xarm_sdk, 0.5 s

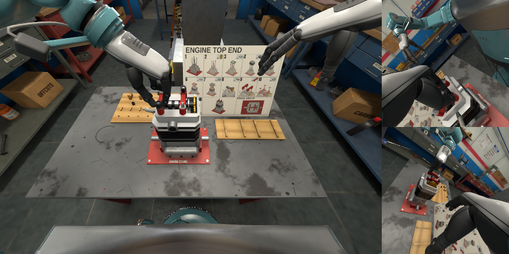R 432 -216 329, 0 0 -100, 50 87 0, 96, tips 16 -12 123, 21 105 124, 4 106 126. L 407 78 280, 0 -1 -100, 8 100 -1, 1, tips 20 -35 124, 16 -57 125, 7 -45 63. Base. Head 0 55. Camera 182 0 494, 57 0 -82, 0 -100 0
right.set_servo_cartesian([431.9, -216.0, 329.0, -179.9, 0.0, 149.9])
right.set_gripper_position(850)
right.move_thumb(15.6, -12.4, 123.0)
right.move_index(21.3, 105.4, 123.9)
right.move_middle(3.7, 106.4, 125.5)
left.set_servo_cartesian([406.5, 77.7, 280.2, -179.7, 0.1, 175.7])
left.set_gripper_position(9)
left.move_thumb(20.5, -35.2, 123.9)
left.move_index(15.9, -57.2, 125.4)
left.move_middle(6.9, -45.2, 62.5)
base.move(0.0, 0.0, 0.0)
head.move(0.1, 54.9)

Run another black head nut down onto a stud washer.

right.set_servo_cartesian([431.5, -216.3, 329.2, -179.9, 0.0, 149.9])
right.set_gripper_position(846)
right.move_thumb(15.6, -12.6, 123.5)
right.move_index(21.4, 106.2, 124.4)
right.move_middle(3.7, 106.5, 125.5)
left.set_servo_cartesian([404.5, 77.0, 280.2, -179.9, -0.1, 175.4])
left.set_gripper_position(31)
left.move_thumb(20.5, -33.9, 123.9)
left.move_index(15.6, -58.4, 125.5)
left.move_middle(6.8, -45.2, 62.4)
head.move(0.0, 55.0)
